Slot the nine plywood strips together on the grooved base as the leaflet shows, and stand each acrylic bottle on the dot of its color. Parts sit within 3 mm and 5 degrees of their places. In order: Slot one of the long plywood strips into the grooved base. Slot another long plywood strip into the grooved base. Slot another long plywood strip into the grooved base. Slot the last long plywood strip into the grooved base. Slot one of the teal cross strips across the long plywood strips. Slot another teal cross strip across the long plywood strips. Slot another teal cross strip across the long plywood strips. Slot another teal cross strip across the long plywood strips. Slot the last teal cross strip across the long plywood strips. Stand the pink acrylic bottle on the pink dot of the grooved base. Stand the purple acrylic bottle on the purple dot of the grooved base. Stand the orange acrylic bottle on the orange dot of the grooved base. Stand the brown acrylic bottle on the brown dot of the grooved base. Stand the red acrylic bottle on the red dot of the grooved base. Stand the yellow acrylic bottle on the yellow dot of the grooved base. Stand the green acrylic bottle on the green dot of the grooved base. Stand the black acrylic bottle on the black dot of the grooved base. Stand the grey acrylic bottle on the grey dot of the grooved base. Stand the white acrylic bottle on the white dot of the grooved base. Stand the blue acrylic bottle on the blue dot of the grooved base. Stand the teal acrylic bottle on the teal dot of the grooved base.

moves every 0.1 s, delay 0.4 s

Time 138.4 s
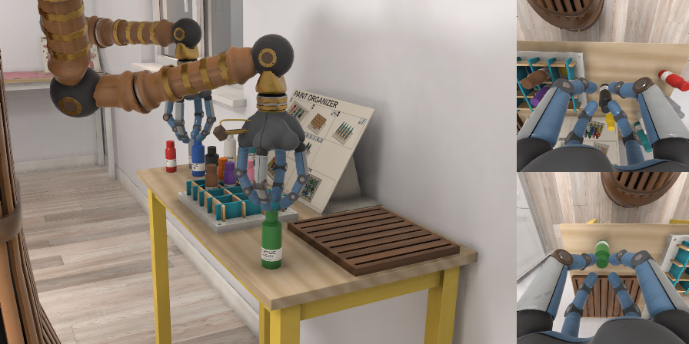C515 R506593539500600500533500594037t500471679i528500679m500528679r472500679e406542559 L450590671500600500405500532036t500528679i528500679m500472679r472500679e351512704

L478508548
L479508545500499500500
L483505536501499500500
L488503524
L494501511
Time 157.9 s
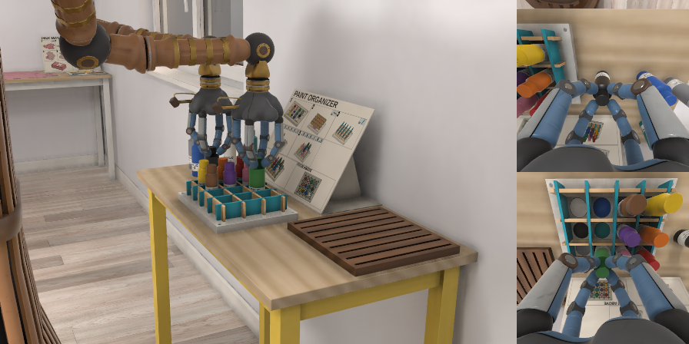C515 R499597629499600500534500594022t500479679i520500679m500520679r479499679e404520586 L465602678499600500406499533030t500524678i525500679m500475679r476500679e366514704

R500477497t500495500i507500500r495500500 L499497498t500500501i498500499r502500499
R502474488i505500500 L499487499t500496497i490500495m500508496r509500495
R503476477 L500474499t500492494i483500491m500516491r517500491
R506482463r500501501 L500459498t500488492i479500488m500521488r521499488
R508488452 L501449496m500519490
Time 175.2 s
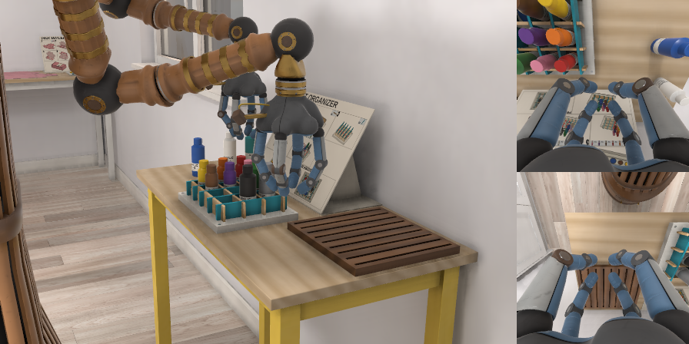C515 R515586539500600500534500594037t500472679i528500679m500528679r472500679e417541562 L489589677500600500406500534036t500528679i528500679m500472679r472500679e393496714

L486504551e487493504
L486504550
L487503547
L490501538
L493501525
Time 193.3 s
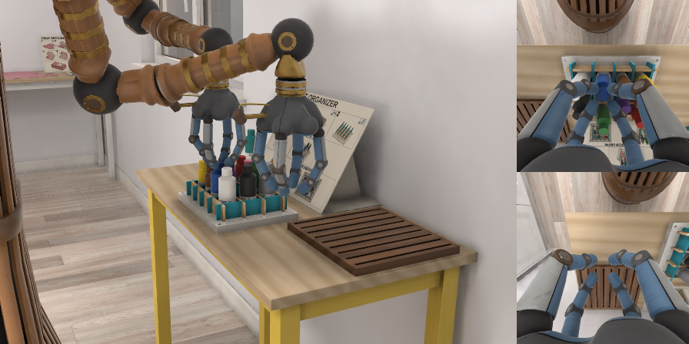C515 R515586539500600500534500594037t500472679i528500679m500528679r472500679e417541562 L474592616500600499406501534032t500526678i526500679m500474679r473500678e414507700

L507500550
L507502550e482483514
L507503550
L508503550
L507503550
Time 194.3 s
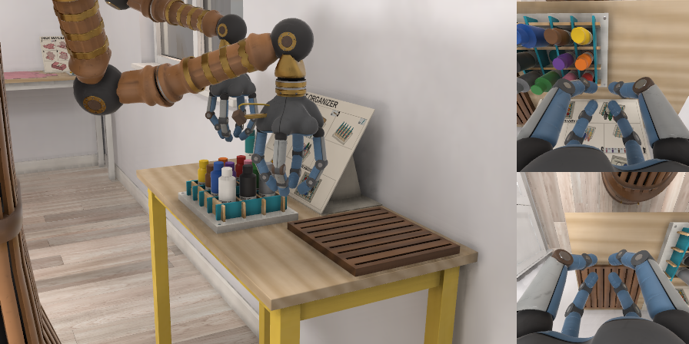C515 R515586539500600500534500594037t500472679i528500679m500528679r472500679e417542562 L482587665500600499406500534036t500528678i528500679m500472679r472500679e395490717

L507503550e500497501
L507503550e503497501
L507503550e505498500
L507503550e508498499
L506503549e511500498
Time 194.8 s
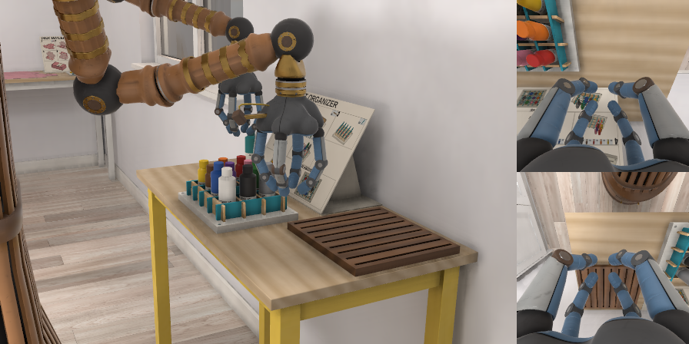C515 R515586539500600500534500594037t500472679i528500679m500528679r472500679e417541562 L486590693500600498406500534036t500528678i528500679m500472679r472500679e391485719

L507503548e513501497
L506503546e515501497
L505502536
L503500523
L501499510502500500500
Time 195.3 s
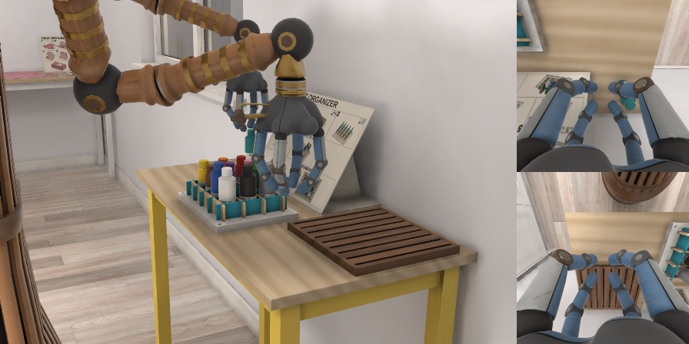C515 R515586539500600500534500594037t500472679i528500679m500528679r472500679e417541562 L491592722500600498406500534036t500528678i528500679m500472679r472500679e393483719

hold
L499498499
hold
hold
L500499498
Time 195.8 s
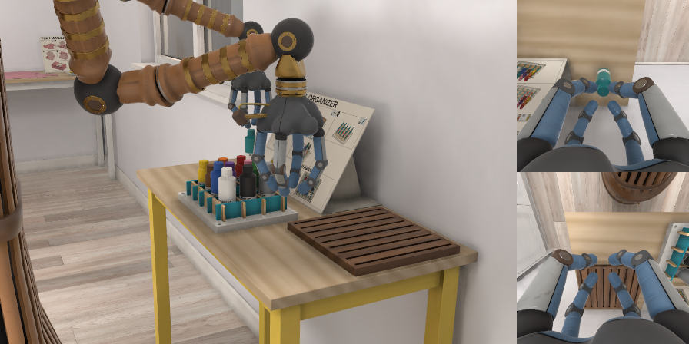C515 R515586539500600500534500594037t500472679i528500679m500528679r472500679e417542562 L493594739500600499406500534036t500528678i528500679m500472679r472500679e398483718

hold
L500499497
hold
hold
hold
L499507499
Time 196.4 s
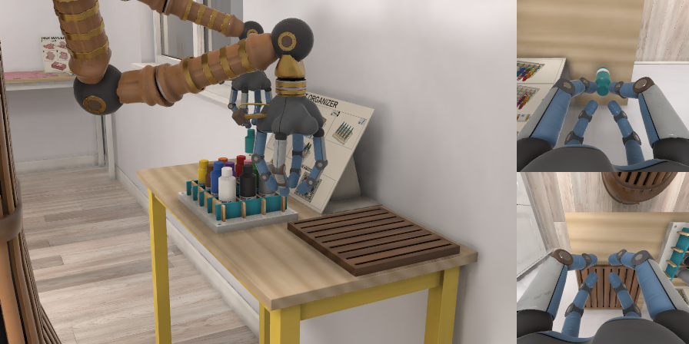C515 R515586539500600500534500594037t500472679i528500679m500528679r472500679e417542562 L493594739500600500406500534036t500528678i528500679m500472679r472500679e398483718

L498515499
L498517499
L499514499
L499508499
hold
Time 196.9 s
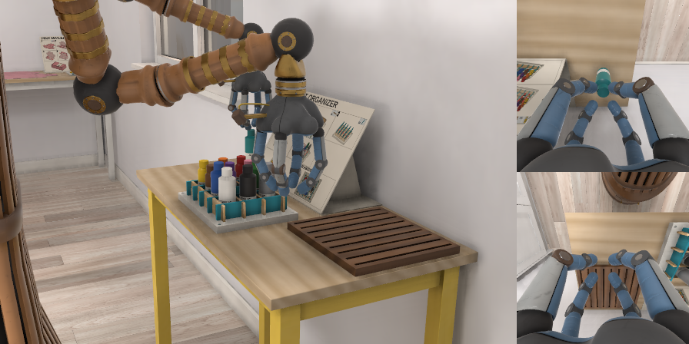C515 R515586539500600500534500594037t500472679i528500679m500528679r472500679e417542562 L493596739500600499406500534036t500528678i528500679m500472679r472500679e399484718

hold
hold
hold
hold
L499498499
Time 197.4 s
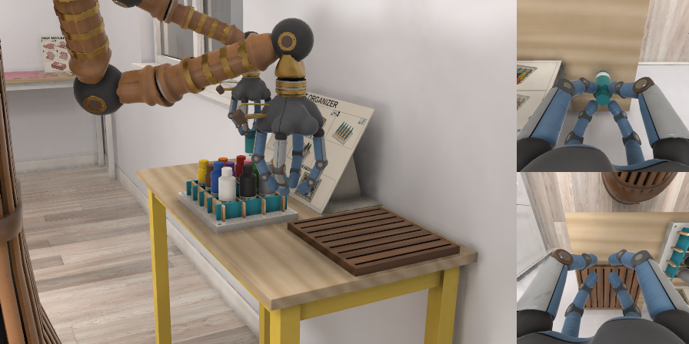C515 R515586539500600500534500594037t500472679i528500679m500528679r472500679e417542562 L493602739500600499406500534036t500528678i528500679m500472679r472500679e400488716

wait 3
Lt500496501i494500500m500505500r504500501
hold
Lt500495500i494500499m500505500r505500500
Lt500494499i494500499m500506499r506500499
Lt500494500i494500500m500505500r506500500
Lt500495500m500505500r505500500
Lt500499499i496500498m500503498r503500498
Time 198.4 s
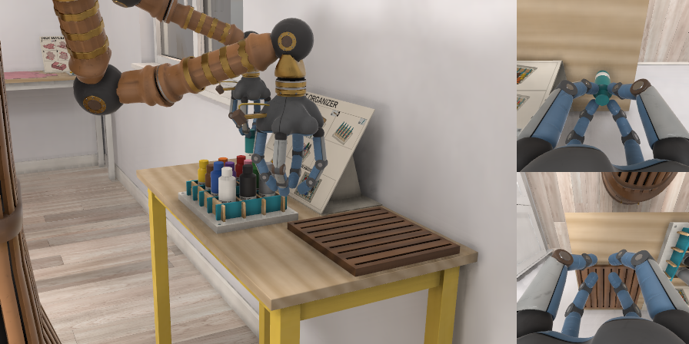C515 R515586539500600500534500594037t500472679i528500679m500528679r472500679e417542562 L493601739500600500406500534029t500525679i523500679m500476679r475500680e400488716

Lt500494495i489500493m500511493r510500493
Lt500489493i482500489m500518490r517500490
Lt500487493i481499488m500519489r519500489
L499493497t500490495i484499491m500515492r515500492
L498485495t500492496i487499493m500512494r512500494e500490504
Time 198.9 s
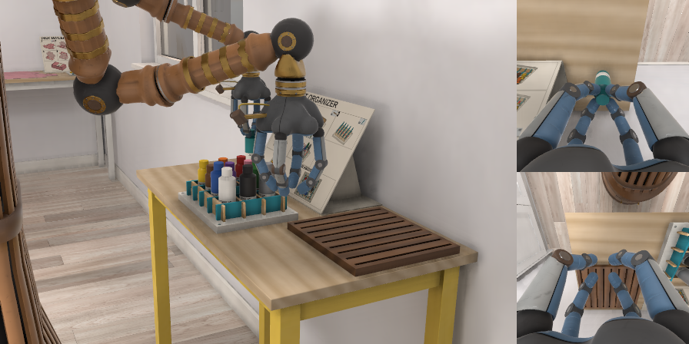C515 R515586539500600500534500594037t500472679i528500679m500528679r472500679e417542562 L493601739500600500406500534022t500521679i520500680m500479679r479500679e400488716

L498478486m501512494e495488506
L498475470m501513493r513500493e491490506
L497476456500500500500t500490495i485500492m501515492r515500492e490491505
L497477451t500489494i483500490m501517490r517500490e492491504
L497479448t500488494i482500490m501518490r518500490e496494503
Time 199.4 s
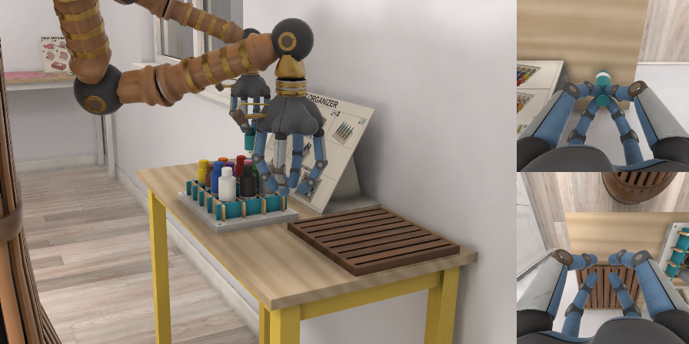C515 R515586539500600500534500594037t500472679i528500679m500528679r472500679e417542562 L493598738500600500406500534020t500520678i519500679m499480678r479500678e399486717

L497480448i482500489e499495502
L496480448e501496501
L497480447e504497500
L497481447e507497500
L497481447e510498499
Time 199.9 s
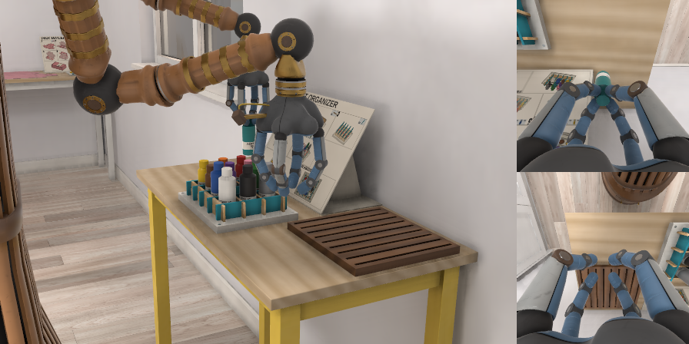C515 R515586539500600500534500594037t500472679i528500679m500528679r472500679e417541562 L491586714501600501406500533020t500520678i519501678m500480678r480500678e393481721

L496482447e512499498
L496482447e515499497
L497484446e518502495
L497485446e520504494
L496486446e523505492
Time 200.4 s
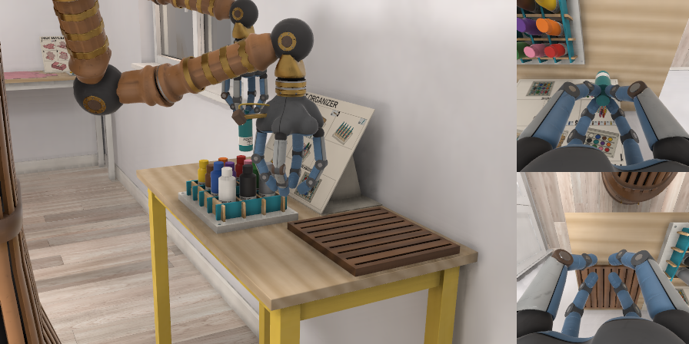C515 R515586539500600500534500594037t500472679i528500679m500528679r472500679e417542562 L489576686501600500406500533020t500519678i519501678m500480678r480500678e394478721

L495488446e525505491
L495490445e527507489
L495492444e529510486
L496498446500500500500e530513483
L498506449e530516481
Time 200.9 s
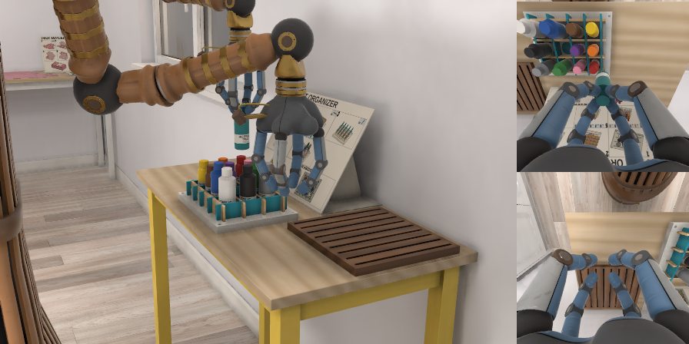C515 R515586539500600500534500594037t500472679i528500679m500528679r472500679e417541562 L487568657500600500406500533020t500519678i519501678m500480678r480500678e403479718

L499519457e525520480
L502533470e516523481
L502537483499500500500e507522485
L501530493e501516491
L500519498e499509496
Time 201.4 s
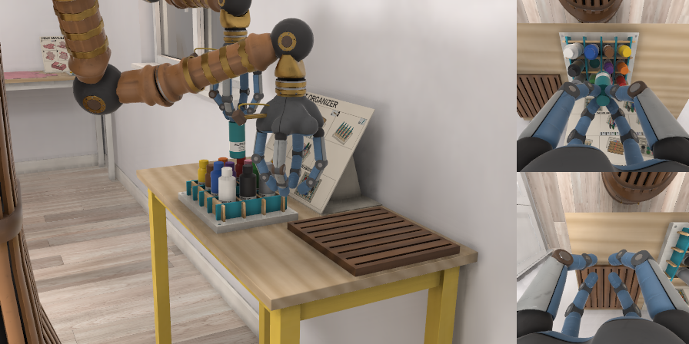C515 R515586539500600500534500594037t500472679i528500679m500528679r472500679e417541562 L485568629500600501406500533020t500519678i519501678m500480678r480500678e419485710

L499507499
hold
hold
hold
hold
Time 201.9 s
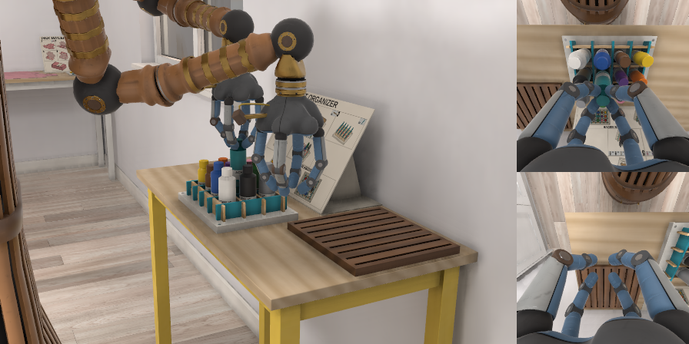C515 R515586540500600500534500594037t500472679i528500679m500528679r472500679e416541562 L486584622500600500406500533020t500519678i519501678m500480678r480500678e424494703

hold
L500499499
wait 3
L499504498500500501500
L499509497500500502500
L499513497
L499516498
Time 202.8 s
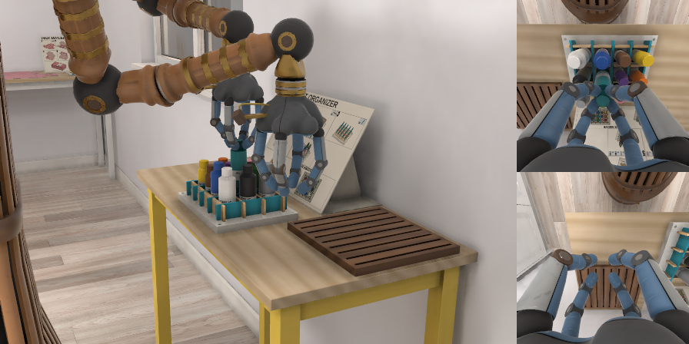C515 R515586539500600500534500594037t500472679i528500679m500528679r472500679e417541562 L486584623500600500406500533020t500519678i519501678m500480678r480500678e423494703

L499518499
L499517499
L499513499t500488493i482500490r517499491
L499508498
L500505498
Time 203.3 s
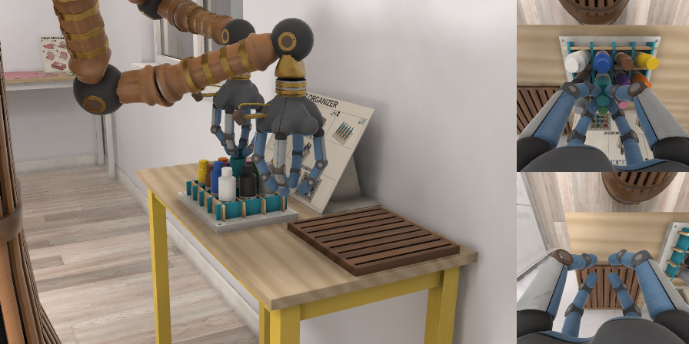C515 R515586539500600500534500594037t500472679i528500679m500528679r472500679e417541562 L486590622498600500406498533020t500519678i519501678m500480678r480500678e424497701

L500502499
L499500499
L499500499
hold
hold
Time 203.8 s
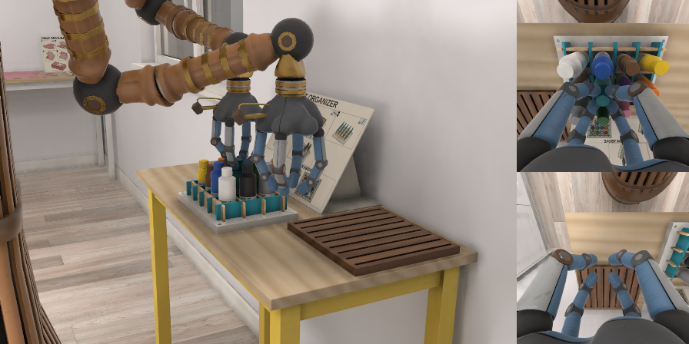C515 R515586539500600500534500594037t500472679i528500679m500528679r472500679e417541562 L486597622498600500406498533020t500519678i519501678m500480678r480500678e423501700

L500501499t500494497i491500496m501509496r509500496
Lt500501500i499500500m500501500r501500500
Li501500500m500499500r499500500
Lt500501500i501500500m500498500r498500500
L499500499t500501499i502500499m500498499r498500499
L499496499t500502500i502500500m500497500r497500500
L498486500t500509500i510499499m500491500r491500500e503491504
L496476502t500510501i510499500m500491501
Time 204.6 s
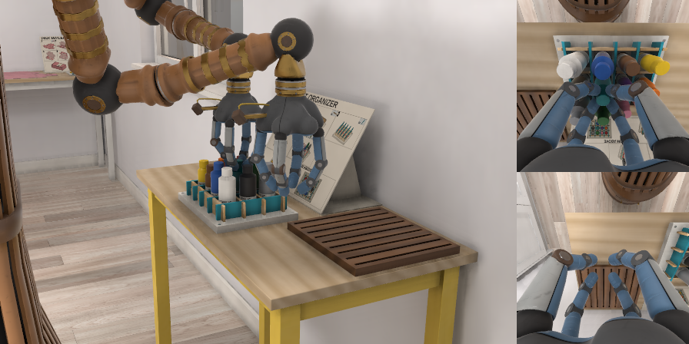C515 R515586539500600500534500594037t500472679i528500679m500528679r472500679e417541562 L486597622498600500406499533022t500521679i521501679m500479679r479500679e423501700

L489470509
L480469517
L471477526r498500501
L464488533500500500500m500499500e460483525
L461496536e454483524
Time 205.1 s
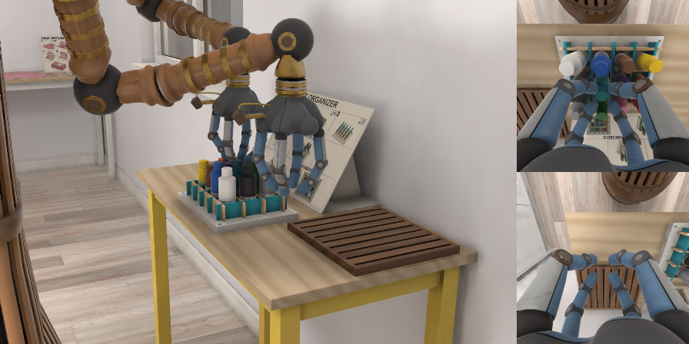C515 R515586539500600500534500594037t500472679i528500679m500528679r472500679e417541562 L486593623499600500406499533034t500527678i526500678m500473678r473500678e423498702

L461500537e452485520
L461502536501500500500e451485517
L462503535e451483515
L462502535e450481513
L464501533e452481510
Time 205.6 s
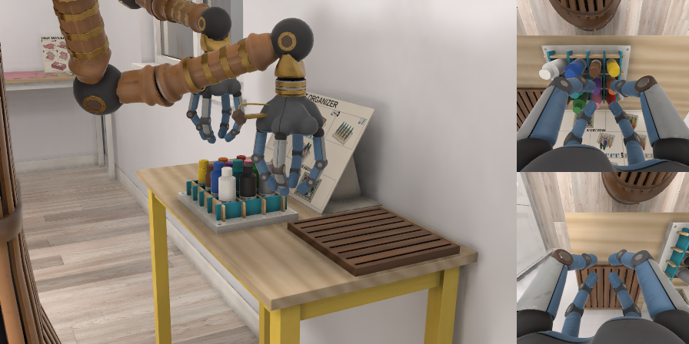C515 R515586540500600500534500594037t500472679i528500679m500528679r472500679e417541562 L470582638500600500406500533044t500532679i532500679m500468679r468500679e403489715

L471501526e463484506
L480501517e475488504
L490500508
hold
hold
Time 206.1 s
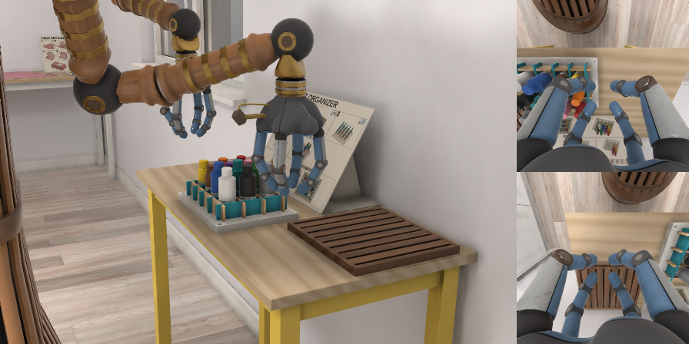C515 R515586539500600500534500594037t500472679i528500679m500528679r472500679e417541562 L450583658500600500406500533045t500532679i532500679m500468679r468500679e375479723

hold
hold
hold
hold
hold
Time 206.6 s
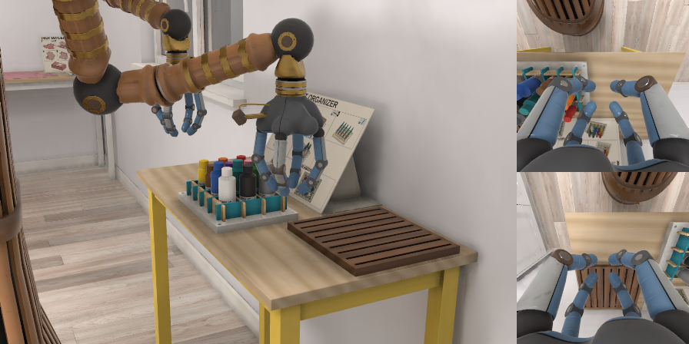C515 R515586539500600500534500594037t500472679i528500679m500528679r472500679e417541562 L444583664500600500406500533045t500532679i532500679m500468679r468500679e368476724

hold
hold
hold
hold
hold
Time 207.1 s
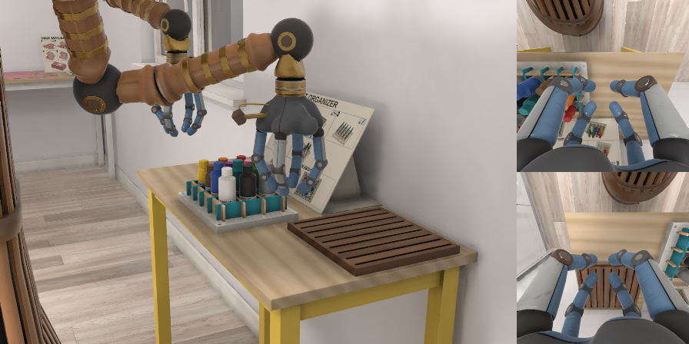C515 R515586539500600500534500594037t500472679i528500679m500528679r472500679e417541562 L444583664500600500406500533045t500532679i532500679m500468679r468500679e368476724

hold
hold
hold
hold
hold
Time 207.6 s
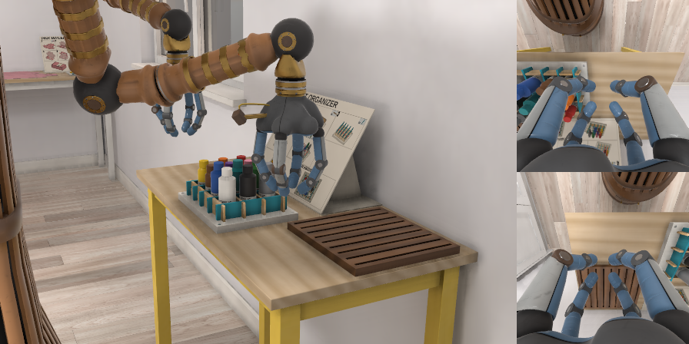C515 R515586539500600500534500594037t500472679i528500679m500528679r472500679e417541562 L444583664500600500406500533045t500532679i532500679m500468679r468500679e368476724

done
